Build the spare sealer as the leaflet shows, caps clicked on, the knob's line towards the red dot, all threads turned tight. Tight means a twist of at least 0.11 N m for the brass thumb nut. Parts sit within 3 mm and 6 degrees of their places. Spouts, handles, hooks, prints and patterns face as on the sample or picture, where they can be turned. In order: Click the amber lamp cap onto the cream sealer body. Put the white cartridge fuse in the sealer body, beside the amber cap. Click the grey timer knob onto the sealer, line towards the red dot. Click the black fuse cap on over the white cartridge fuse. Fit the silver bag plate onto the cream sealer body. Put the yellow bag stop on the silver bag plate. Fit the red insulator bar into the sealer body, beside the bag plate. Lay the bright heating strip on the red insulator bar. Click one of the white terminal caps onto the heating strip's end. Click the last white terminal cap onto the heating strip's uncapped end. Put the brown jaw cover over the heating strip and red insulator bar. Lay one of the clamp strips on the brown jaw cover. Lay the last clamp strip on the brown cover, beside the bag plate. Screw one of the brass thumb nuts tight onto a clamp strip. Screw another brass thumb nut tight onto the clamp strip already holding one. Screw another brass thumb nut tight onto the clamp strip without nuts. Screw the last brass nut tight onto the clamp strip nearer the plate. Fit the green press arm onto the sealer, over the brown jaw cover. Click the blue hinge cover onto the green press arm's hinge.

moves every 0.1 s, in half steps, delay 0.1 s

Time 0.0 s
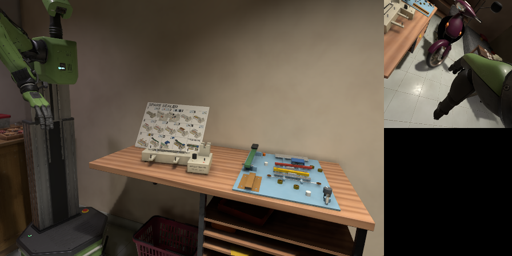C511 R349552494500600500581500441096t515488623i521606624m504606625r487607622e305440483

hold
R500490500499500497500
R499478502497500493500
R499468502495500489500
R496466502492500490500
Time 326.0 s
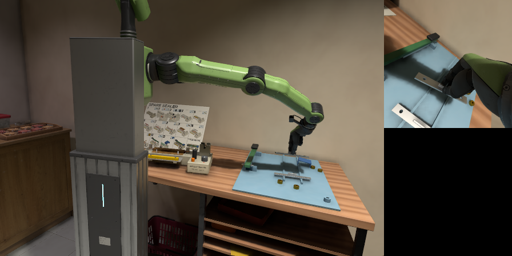C511 R623577512491600501516500599000t515538624i524552626m506554625r490542556e562499482

B497500502
B486500506
B472500513
B457499520
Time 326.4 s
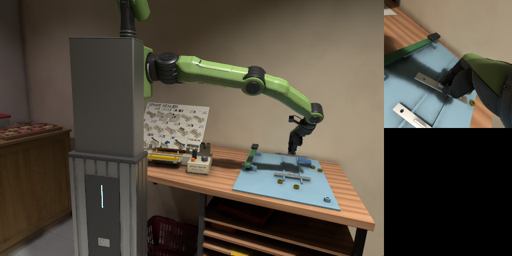C511 R623577511491600501515501599000t515538624i524552626m506554625r490542556e562499480

B446499525
R497498498 B439498528
B438498528
B440498528
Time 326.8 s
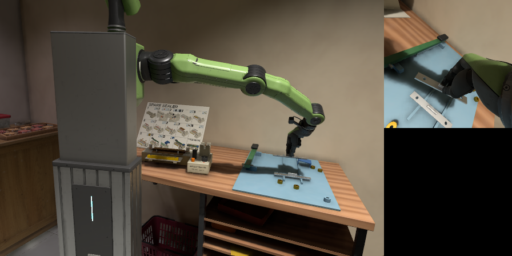C511 R616577502491600501507500600000t515538624i524552626m506554625r490542556e559499468

B446499523
B456499519
R500498500 B469499514
B484500508
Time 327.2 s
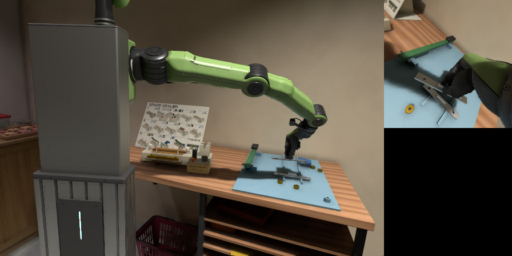C511 R611577493491600500501500600000t515538624i524552626m506554625r490542556e556499455

B496500508
B501500522
R498500506500500500500 B501500541
B500500552
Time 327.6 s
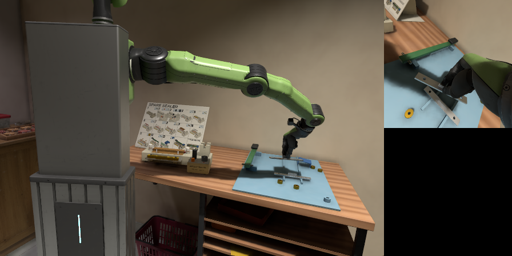C511 R609577499491600500496500600000t515538624i524552626m506554625r490542556e556499456

R496498502 B500500548
B500500533
R501498498 B500500514
R504498493
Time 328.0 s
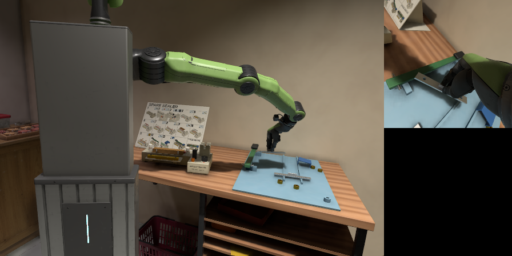C511 R601577521491600499484500599000t515538624i524552626m506554625r490542556e553499472

hold
R499500497
hold
hold
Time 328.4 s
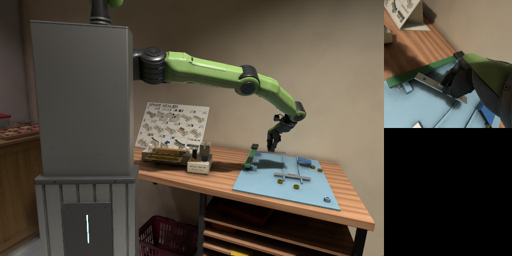C511 R601577520491600499485500599000t515538624i524552626m506554625r490542556e553499473

hold
hold
R488498521500498500500
R478496545503496499500
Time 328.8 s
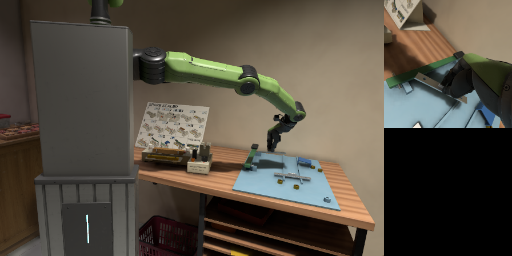C511 R601577520491600499485500599000t515538624i524552626m506554625r490542556e553499472

R466496571503494499500
R457496580504494498500
R450496584502492497500
R446498582502494497500i498492496r500501500
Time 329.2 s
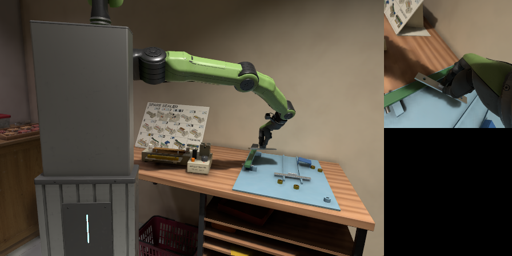C511 R594577535492600500481498598000t515538624i524552626m506554625r490542556e552496477

R443500580502496494500
R438504576502498494500
R434508571503498492500
R430514566503502492500
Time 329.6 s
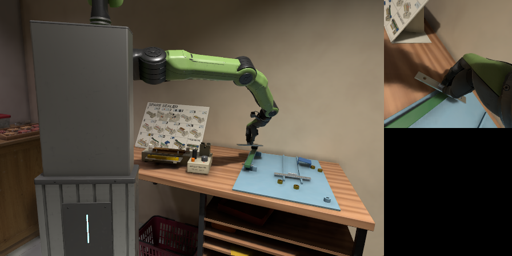C511 R582577551495600501477498597000t515538624i524552625m506554625r490543556e551491484

R424518560504504491500
R419520554503506488500
R414522544506508487500
R410522532510512485500
